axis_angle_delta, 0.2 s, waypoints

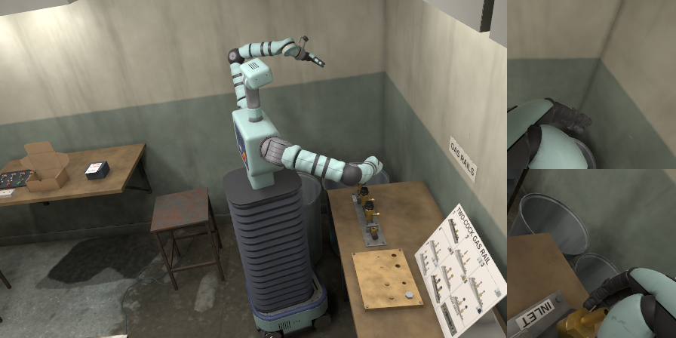R 450 -132 57, 0 -1 -100, 2 100 -1, 36, tips 13 15 105, 17 63 105, 4 63 105. L 426 238 598, 65 -54 -53, -41 -84 36, 81, tips 13 10 103, 18 -89 104, 3 -89 105. Base. Camera -292 -1665 1287, 12 84 -53, 96 -24 -16

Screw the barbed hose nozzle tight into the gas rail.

right position: -0.1 0.2 0.0; rotation: 0.02 0.01 1.00 27.0; thumb: 0.0 0.0 0.0; index: 0.0 0.0 0.0; middle: 0.0 0.0 0.0
left position: 0.0 -0.1 0.0
base: 0.0 0.0 0.0
